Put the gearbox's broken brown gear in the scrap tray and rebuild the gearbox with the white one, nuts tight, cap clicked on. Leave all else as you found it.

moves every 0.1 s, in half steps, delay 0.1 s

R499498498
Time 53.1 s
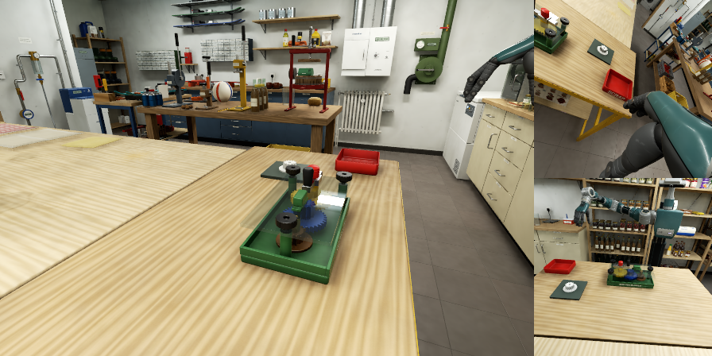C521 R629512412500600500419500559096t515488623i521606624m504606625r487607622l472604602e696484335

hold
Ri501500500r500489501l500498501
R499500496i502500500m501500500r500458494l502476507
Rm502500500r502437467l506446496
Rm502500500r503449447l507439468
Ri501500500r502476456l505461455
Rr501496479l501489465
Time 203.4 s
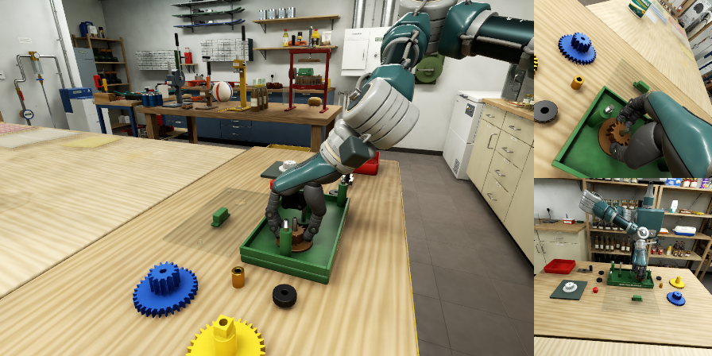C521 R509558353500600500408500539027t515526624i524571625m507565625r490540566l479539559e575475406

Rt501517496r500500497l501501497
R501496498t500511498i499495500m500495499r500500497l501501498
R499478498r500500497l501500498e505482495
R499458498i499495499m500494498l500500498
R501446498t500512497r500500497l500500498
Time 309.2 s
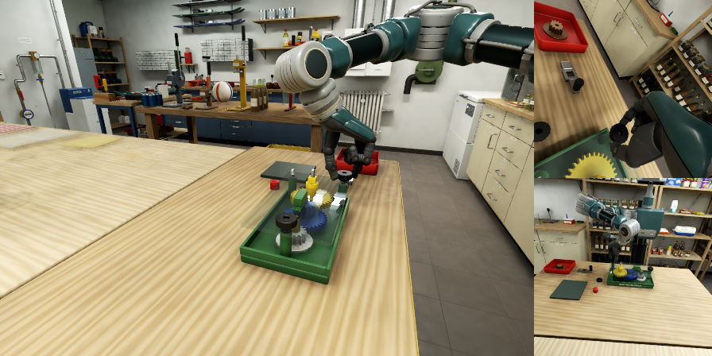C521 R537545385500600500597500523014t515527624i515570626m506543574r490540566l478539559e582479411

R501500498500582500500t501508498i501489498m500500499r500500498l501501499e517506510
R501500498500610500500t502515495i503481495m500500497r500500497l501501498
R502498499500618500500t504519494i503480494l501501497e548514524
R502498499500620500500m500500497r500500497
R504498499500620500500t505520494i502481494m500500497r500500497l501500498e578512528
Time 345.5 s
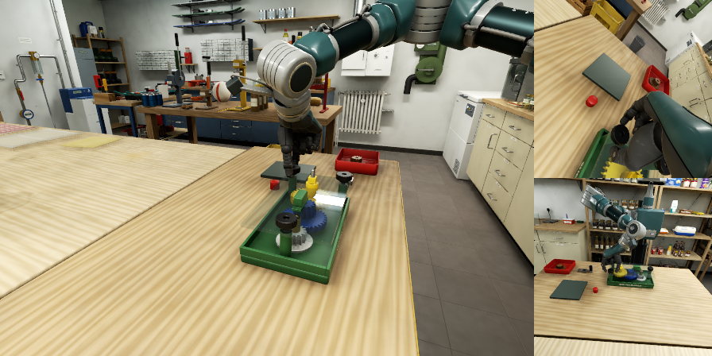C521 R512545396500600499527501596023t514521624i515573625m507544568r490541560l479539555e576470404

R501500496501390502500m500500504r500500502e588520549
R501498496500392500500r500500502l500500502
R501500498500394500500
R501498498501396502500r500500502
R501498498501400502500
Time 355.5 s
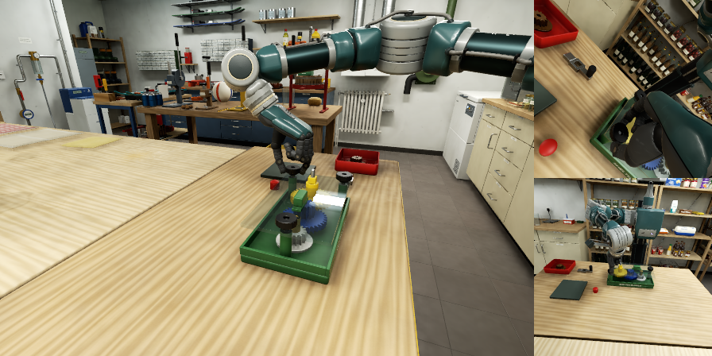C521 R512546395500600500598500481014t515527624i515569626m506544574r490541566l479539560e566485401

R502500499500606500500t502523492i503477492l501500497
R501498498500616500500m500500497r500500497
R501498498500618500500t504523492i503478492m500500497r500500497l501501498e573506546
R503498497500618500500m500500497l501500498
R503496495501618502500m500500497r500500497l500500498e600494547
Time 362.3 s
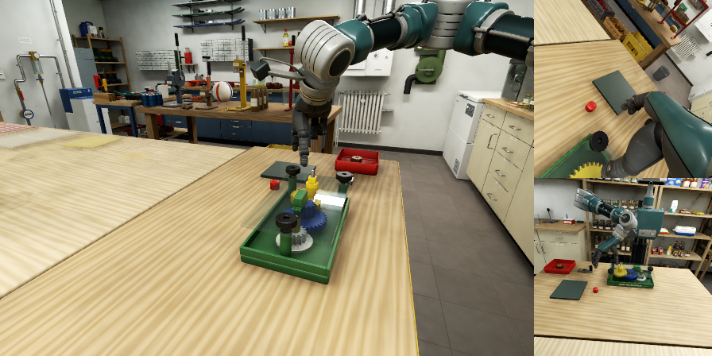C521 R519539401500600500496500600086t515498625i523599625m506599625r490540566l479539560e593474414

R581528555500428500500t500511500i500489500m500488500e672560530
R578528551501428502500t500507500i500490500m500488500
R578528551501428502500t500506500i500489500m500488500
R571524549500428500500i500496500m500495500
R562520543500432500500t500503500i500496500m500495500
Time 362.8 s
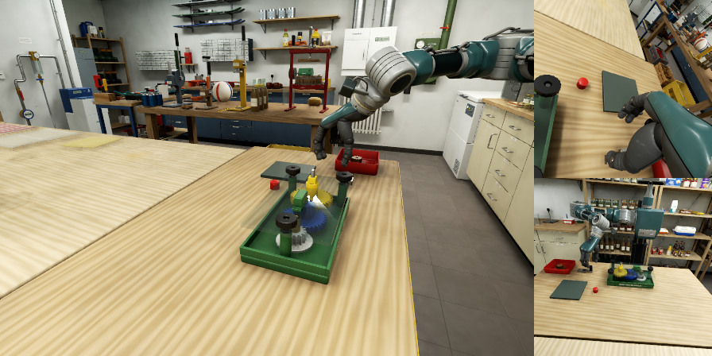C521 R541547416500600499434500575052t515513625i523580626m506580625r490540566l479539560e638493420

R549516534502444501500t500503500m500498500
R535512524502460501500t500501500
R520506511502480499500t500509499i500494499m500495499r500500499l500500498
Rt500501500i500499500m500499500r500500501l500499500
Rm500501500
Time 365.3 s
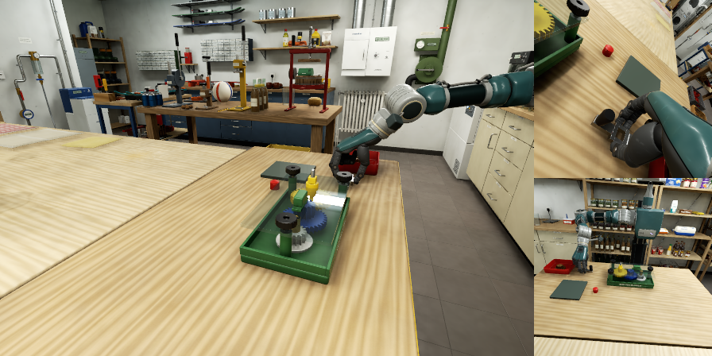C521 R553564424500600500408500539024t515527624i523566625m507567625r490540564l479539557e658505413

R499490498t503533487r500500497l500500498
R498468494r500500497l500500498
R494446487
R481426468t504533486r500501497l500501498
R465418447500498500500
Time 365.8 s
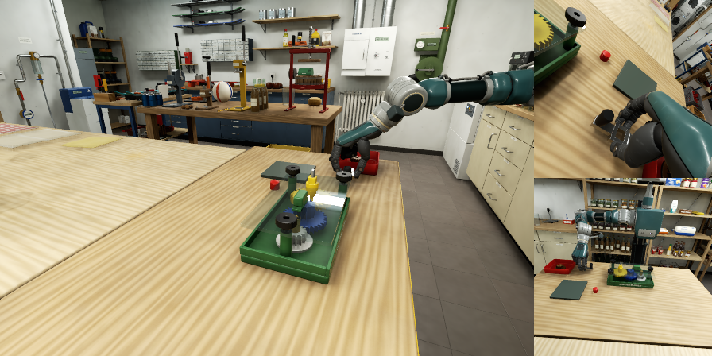C521 R552558424500600500408500540024t515527624i524566625m506566625r490540559l479540554e658504413

R452424432
R445438422r499501499l500501498
R439450415500498500500
R439458413
R438466411500498500500t504533487r500501499e406446513
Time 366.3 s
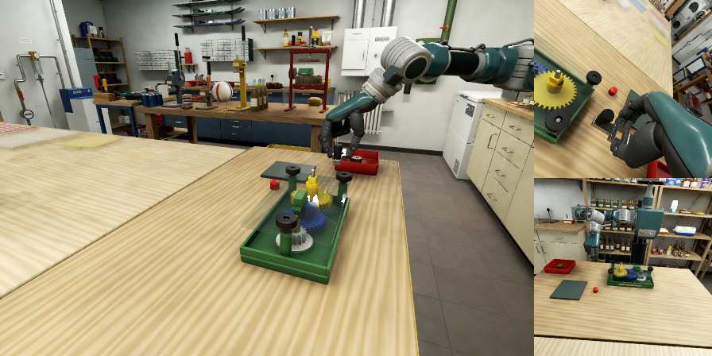C521 R539540406500600500408500538024t515528624i524566625m506566625r490541557l478541551e642495419

R440472411e404442505
R445482420498498501500e410450498
R454494430498498501500
R465504449
R478510465500498500500
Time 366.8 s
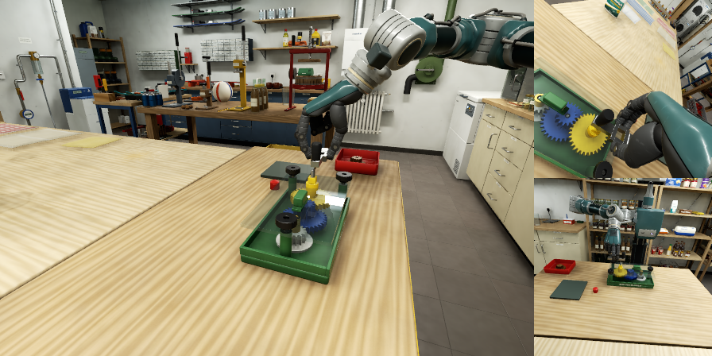C521 R523534384500600499407500537024t515527624i524566625m506566625r490542556l478542551e617481420

R491508482
hold
R501500498
hold
hold
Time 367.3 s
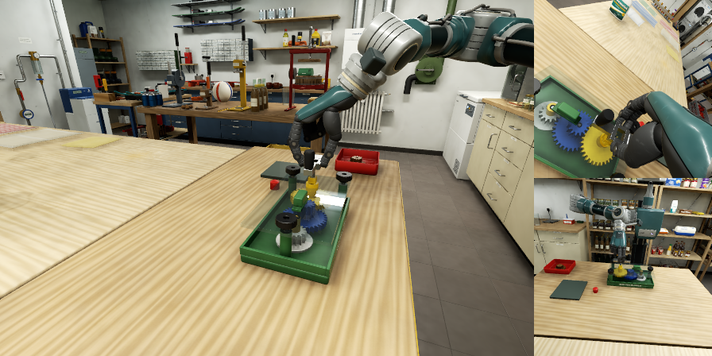C521 R520536380500600499407500536024t515527624i524566625m506566625r490542556l478542551e611480420

R501500496
R501502496502500499500
R503506495
R503508495
R503510495
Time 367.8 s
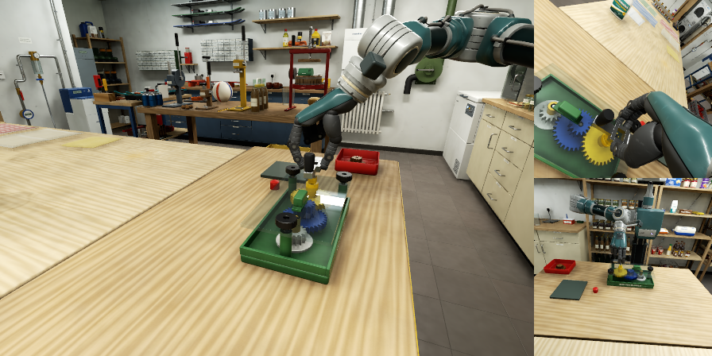C521 R520537379500600500407500536024t515527624i524566625m506566625r490542556l478542551e610480419

R501510496
R501510496
R501508496
R503508495
R503506495
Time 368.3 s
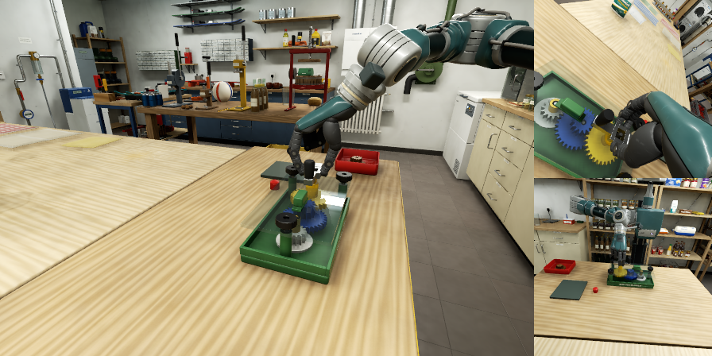C521 R521540379500600500407500536024t515527624i524566625m506566625r490542556l478542551e610481420

R501504498
R498500499
R498502499
R496502499
Rt505533486r500501500
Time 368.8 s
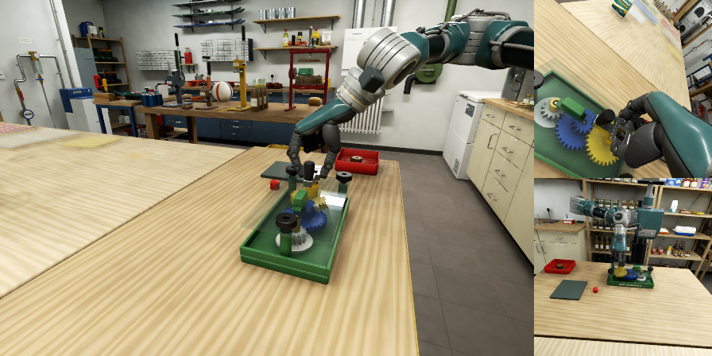C521 R520541379500600500407500536024t515527624i524566625m506566625r490542556l478542551e609482420

R500502500
R504500501
R504502501
hold
R503504497
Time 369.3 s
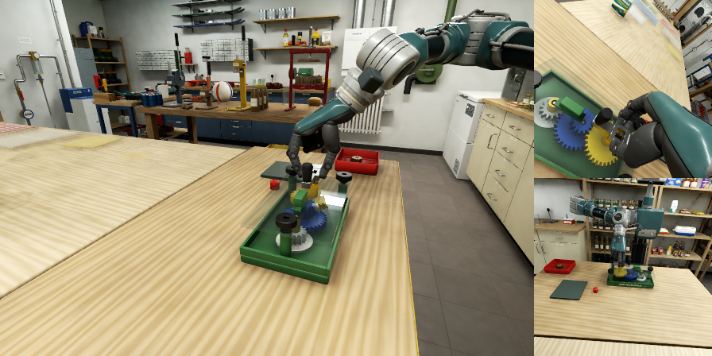C521 R520541380500600500407500536024t517527624i524566625m506566625r490543556l478542551e610482420

R501504496
R501506496
R501508496
R501508496
R501506498e502498499
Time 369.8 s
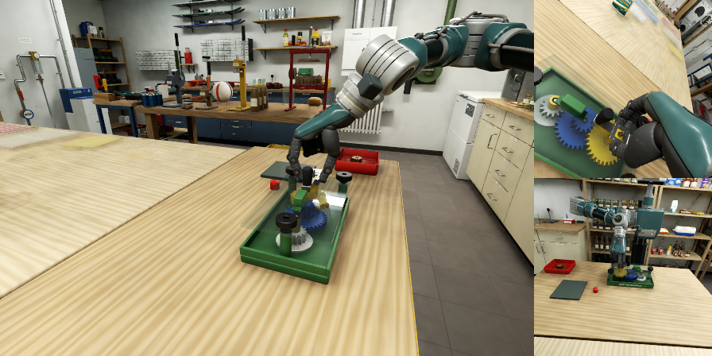C521 R520544379500600500407500536024t517527624i524566625m506566625r490543556l478542551e609483420

hold
hold
Rt502533487
Rt502531488m499485494
Rt501516496i499491498m500493498
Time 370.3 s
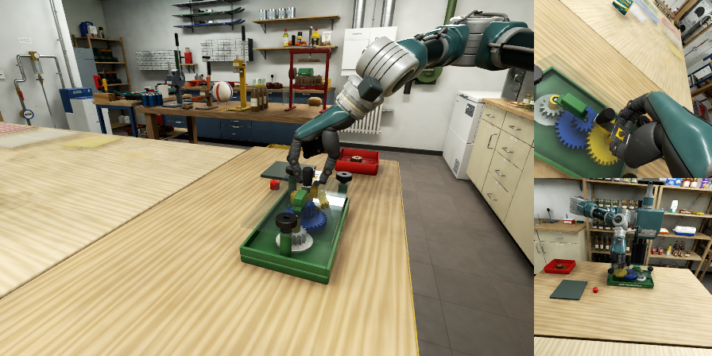C521 R520544379500600500407500536024t517527624i524566625m506566625r490543556l478542551e609482420

Rt501500500i500501500m500499500
R501500498t500499500m500501500
Rt500499500i500502500m500502500
Rt500499500i500502500m500502500
Rt500498500i500503500m500503500
Rt499491500i500508500m500508500r500498504l500499501
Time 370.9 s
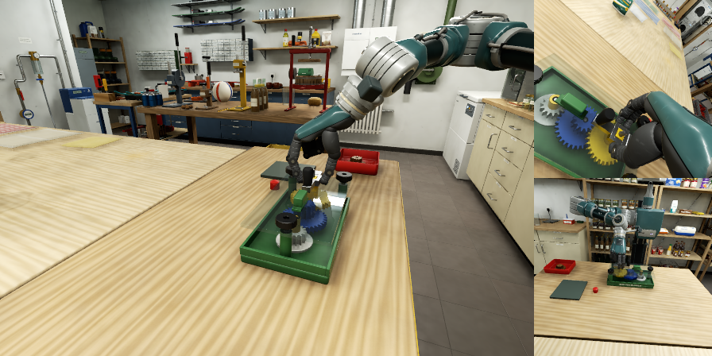C521 R520544380500600500407500536029t517524625i524569626m507568625r490543556l478542551e609482420

Rt499493500i500506500r500499503l500498505
Rt499495500r500497504l500499504
Rt499499500m500501500r500499505l501499506
R501484496
R501462496t499502500i500499500r500500504l501499504
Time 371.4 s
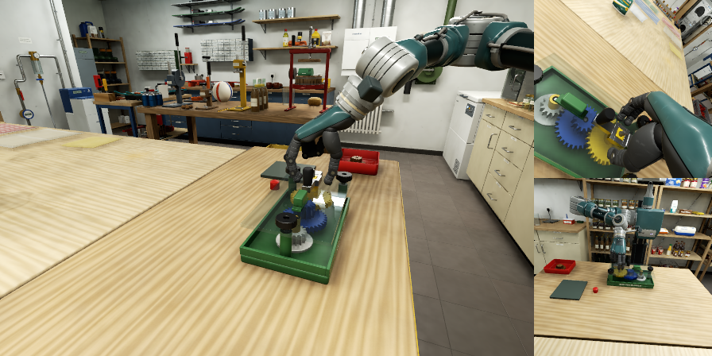C521 R520544380500600500407500536044t516517625i524576626m507576625r490540561l478540555e609482420

R497446505502498499500r500500503
R491438521t500511498i499494499m500496499r500500501l500500501
R479456545500494500500t500503500i500497500m500497500r500500501
R469492571500486500500t501508498i499496499m500496499e522510504
R464520587499482502500t501517496i499491498m499492498r500500498l500500498e518520505
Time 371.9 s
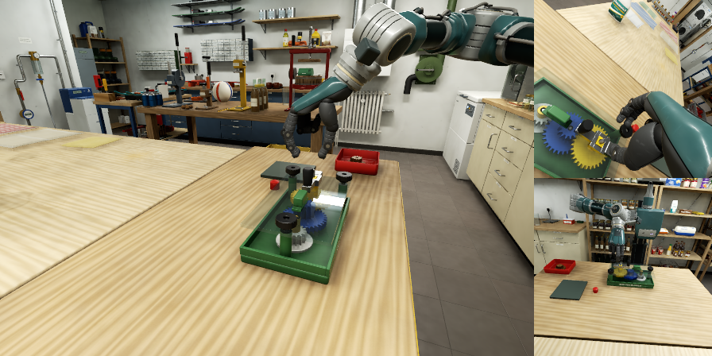C521 R518532385501600501406500534033t515524624i524571625m507573625r490540565l479539559e612480420

R462534589499480502500t500498500i500501500m500499500r500500501l501500500e510522506
R464544582501480502500i501503501r500500501l500500501
R467550577501480502500m500504502
R472554566500480500500t500495501
R477556552501480502500
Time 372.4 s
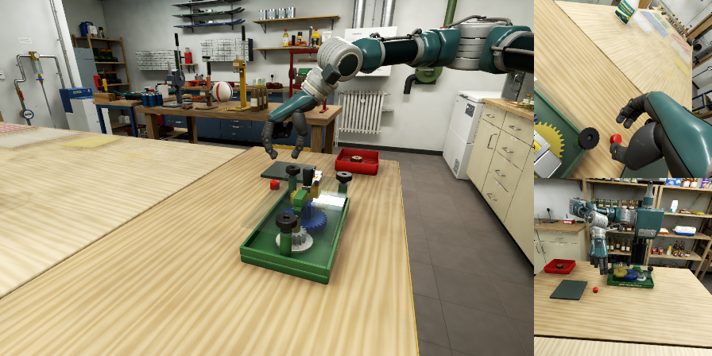C521 R508542408500600499401500516033t515524624i524571625m506571625r490540566l478539560e613485421

R484552533502482501500
R494544516502486501500
R499528504501492502500
hold
hold
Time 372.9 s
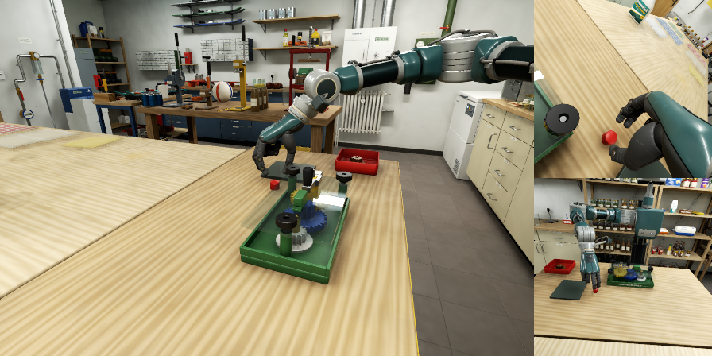C521 R504555417500600499400500502035t515522624i524572625m506572626r490540566l478539560e609491421

hold
R499502496
R499518496
R501536496t500503500i500497500m500497500
R503538497t500505500i500495500m500495500e487508499
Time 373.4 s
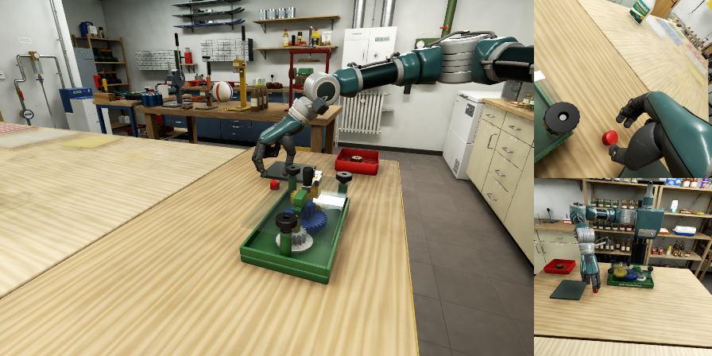C521 R504557417499600499400499502035t515522624i524572625m506572626r490540566l478539560e609491421

R501530498t500505500i500495500m500494500
R501516496t500504500i500495500m500494500
Rt500504500i500495500m500494500
Rt500504500i500495500m500494500
R501498498t500504500i500494500m500494500
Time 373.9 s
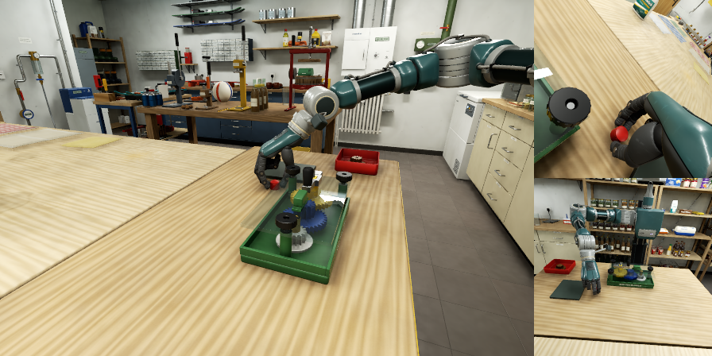C521 R504564417500600499400500502021t515528624i524565626m506564626r490540566l478539560e608492421

Rt500499500i500494500m500499499
Ri500496500
Rt500508498i499498499m500496498r500500499l501500499
Rt501514496i499497498m500493498r500500497l501500497
Rt501510498i499499499m500495499
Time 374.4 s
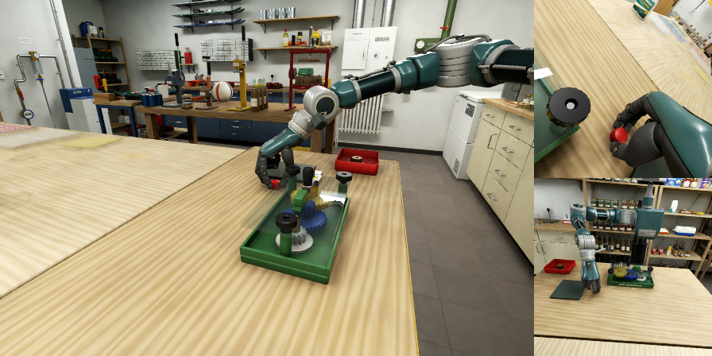C521 R504563417499600499400500502018t515527625i524559626m506561625r490540566l478539560e608492421

Rt501510498i499496499r500500497l501500497
Rt501511498m500494498r500500497l501500497
Rt501511497i499494498r500500497
R501494498m500493497r500500497l500500498
R501474496t501512497r500500497l500500498
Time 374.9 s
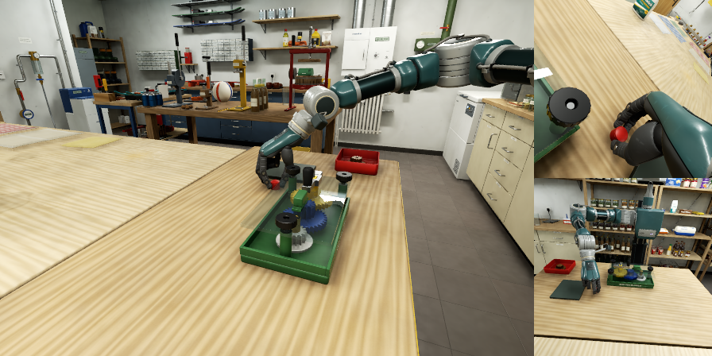C521 R504563417499600499400499502016t515530624i524560626m506561626r490540561l479539555e608492421

R502450493500502500500l500500498
R509422481500508500500
R514404469499514498500r500501498l500501499
R520402453501518498500t501513496l500501499e520462497
R527412439502518499500t501514496m499492497e522462496
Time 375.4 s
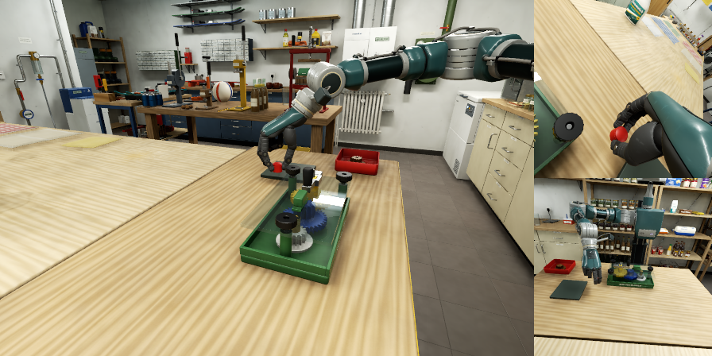C521 R506548414500600499400500507015t515530624i524560625m507560625r491540558l479540553e611488421

R532424427500518500500t501516495i498493497r499501499l500501499
R536434420499518498500m499491496
R538450411499518498500r499501499l500501499
R539468407500518500500i499493498r500502499
R536496418500520500500
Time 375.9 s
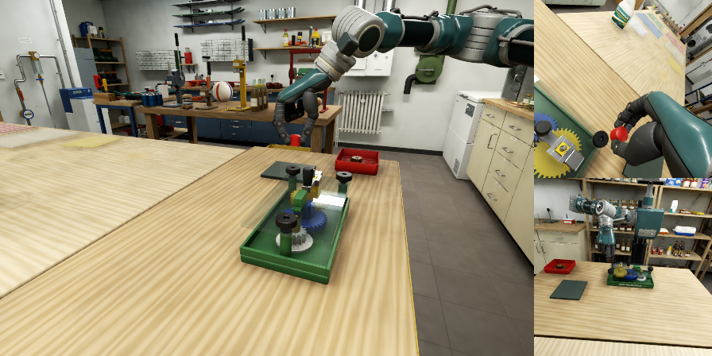C521 R514528394500600500403500525015t515530624i523560625m505560625r490541556l478541551e615480420

R528520434499518498500
R516536458499514498500e481494497
R509536479499510498500
R504522491
R503508497500502500500
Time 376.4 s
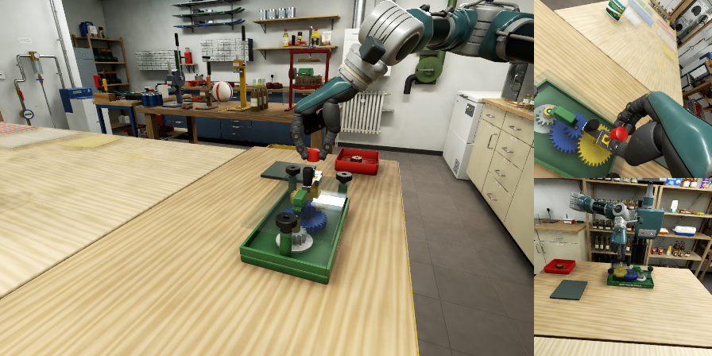C521 R520533380500600500408500539015t515530624i524560625m505560625r490543556l478542551e611477419

R501500498
hold
hold
hold
R501500498
R501506498
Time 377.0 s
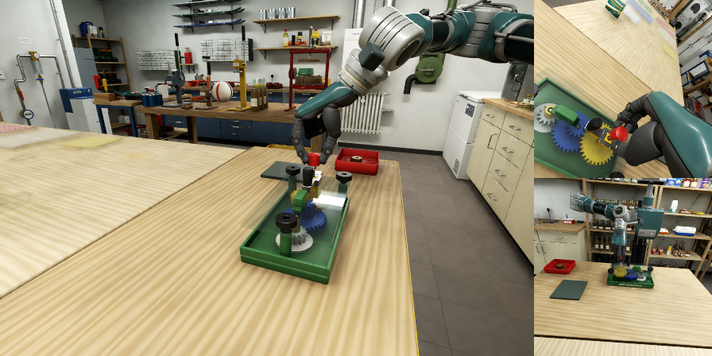C521 R520534380500600500408500539015t515530624i524560625m505560625r490543556l478542551e610478419

R501510498
R501512498
R501510496
R501510496
R501510498
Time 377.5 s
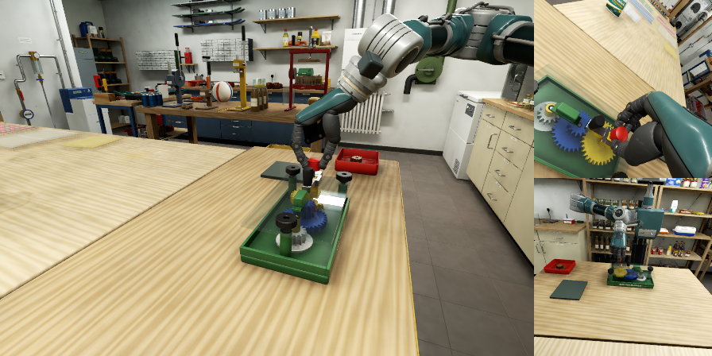C521 R520537380500600500408500539015t515530624i524560625m505560625r490543556l478542551e610479419

R501512498
R501510498
R501508496
hold
R501502498
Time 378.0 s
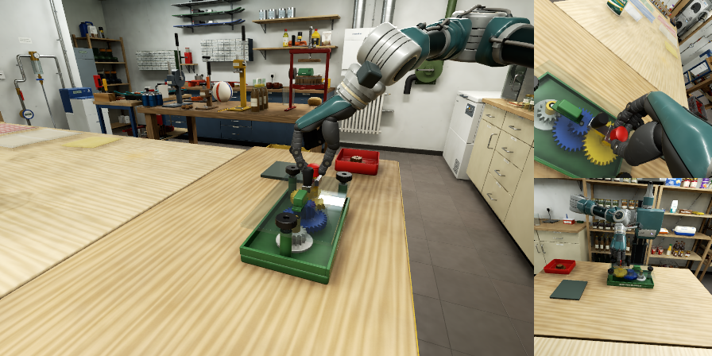C521 R520540380500600500408500539015t515530624i524560625m505560625r490543556l478542551e609480419

R501500498t500515496
hold
Rt500510497i499495498m500494497
Rt500503499i500499499m500498499
R501496498t500499500i500501500m500501500
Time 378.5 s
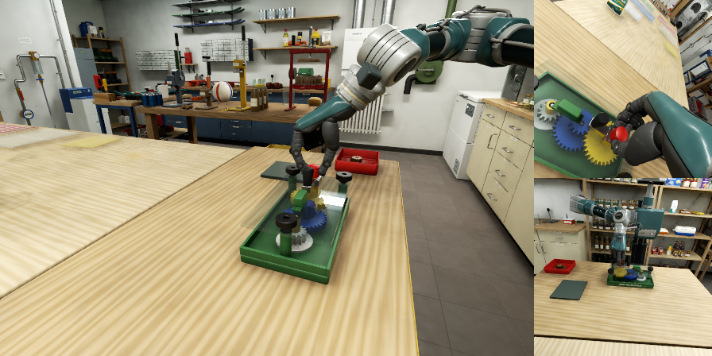C521 R520540380500600500408500539015t515530624i524560625m505560625r490543556l478542551e609480419

Ri500502500m500501500
R501496498t500499500i500502500m500502500
R501496496t500498500i500503500m500502500
R499494496t500494500i500507500m500508500r500499502l500499501
R499484498t500493500i500509500m500509500r500498504l500499504
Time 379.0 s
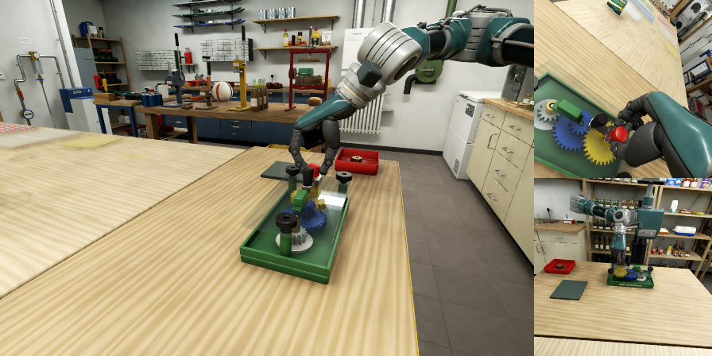C521 R520539379500600500408500539021t515527624i524564625m505563625r490543556l478541551e609480419

R501474498t500495500m501507500r500499503l501498506
R503466497t500498500r500499506
R501466498l500500502
R499478498r500499504l500500502
hold
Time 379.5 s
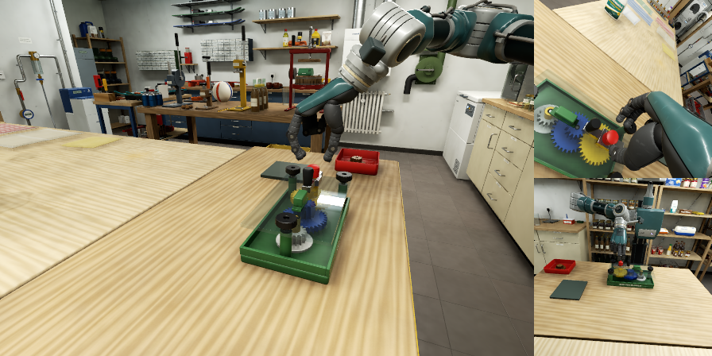C521 R520532380500600500408500539035t515522624i524572625m506571625r490541563l478540557e610478419

Rr500500502
Rr500500502l500500502
Rt501501500i500501500
Rt518509500i500512501m500507502r500500502
Rt543528491i502537496m500520503r499501520l501499507
Rt551548475i502557482m499556495r496530550l496509531
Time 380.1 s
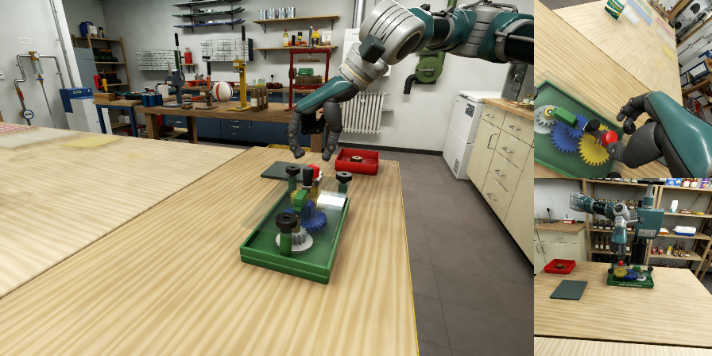C521 R520532380500600500408500539036t525526625i524579626m506575627r490540567l478539560e610478419

Rt533561459i502552476m498568480r493582544l485547543
Rt498559456i500532479m498555475r493601510l479578521
Rt490535472i500515487r496575482l483569498
Rt495513487m500506495l492536485
Rt498500501i496491509m499489509r500505495l500509493
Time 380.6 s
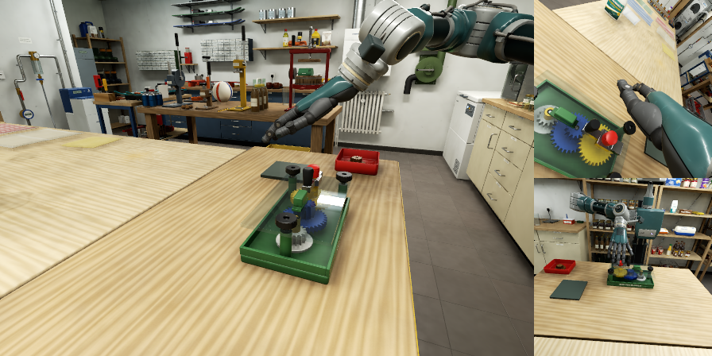C521 R520532380500600500408500539030t561600576i526640600m505650605r482640602l459614594e610478419

Rt496485510i491459526m499446521r501472517l502494504
Rt485471514i491426527m500407497r504422514l509457513
Rt473459507i495424514m502412462r507404476l517426492
Rt469459495i500445500m503449453r506430449l516435467
Rt476471493i501473495r504473458l517468457
